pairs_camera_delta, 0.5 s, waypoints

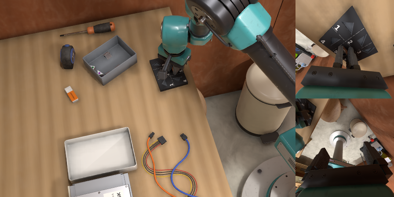R 252 -358 1178, 4 50 87, 41 -80 44, 94. L 88 -106 1326, 5 49 87, -83 -47 31, 13. Camera 1128, -4 -50 -87

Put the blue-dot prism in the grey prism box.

R: position x=+0 y=+0 z=+0 | L: position x=-12 y=-29 z=-42 rotation rx=+0.1 ry=+1.2 rz=+2.0 grip=-4
